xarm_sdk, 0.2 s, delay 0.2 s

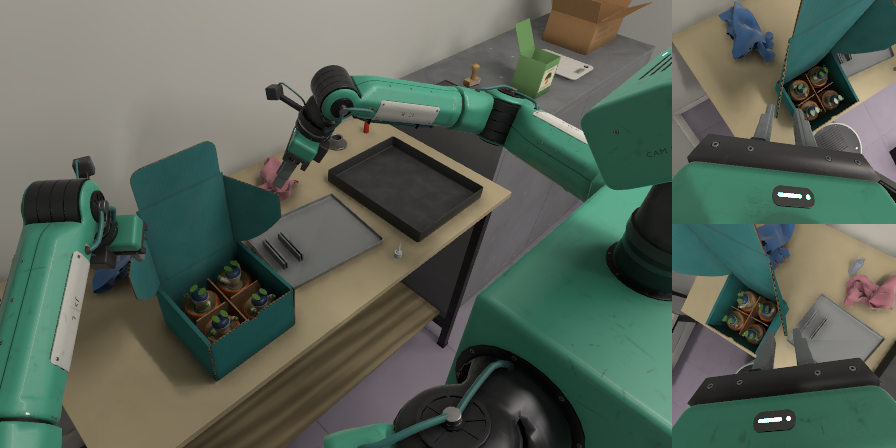R 661 -2 312, 33 33 -89, 65 -76 -4, 26. L 656 317 310, 34 -33 -88, -63 -78 4, 28. Base. Camera 31 467 906, 52 -52 -68, -68 -74 4
right.set_servo_cartesian([661.4, -2.4, 311.8, -177.4, -27.6, 39.4])
right.set_gripper_position(204)
left.set_servo_cartesian([655.8, 317.2, 309.7, 177.3, -28.2, -37.8])
left.set_gripper_position(216)
base.move(0.0, 0.0, 0.0)

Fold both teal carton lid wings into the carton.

right.set_servo_cartesian([663.0, 5.9, 313.9, -177.4, -27.6, 39.3])
left.set_servo_cartesian([657.0, 325.4, 310.7, 177.3, -27.9, -37.5])
left.set_gripper_position(193)
